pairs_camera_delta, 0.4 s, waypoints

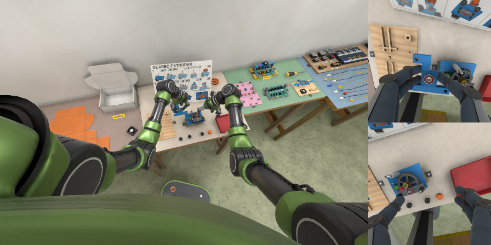R 148 -54 947, -5 41 91, 100 3 5, 100, tips 0 -59 145, 12 58 147, -12 58 147. L -27 -83 958, -3 46 89, 97 -20 14, 26, tips 0 21 144, 12 -21 146, -12 -21 146. Base. Head 13 63. Camera 964, 0 -45 -89

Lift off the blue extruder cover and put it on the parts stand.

R: position x=-61 y=+4 z=-2 rotation rx=-1.4 ry=-2.4 rz=-14.7 grip=+1 thumb thumb_x=+0 thumb_y=+0 thumb_z=+1 index index_x=+0 index_y=+0 index_z=+0 middle middle_x=+0 middle_y=+0 middle_z=+0 | L: position x=-133 y=+0 z=+26 rotation rx=-0.6 ry=-0.5 rz=+0.2 grip=-15 thumb thumb_x=+0 thumb_y=-14 thumb_z=-5 index index_x=+0 index_y=+12 index_z=-4 middle middle_x=+0 middle_y=+12 middle_z=-4
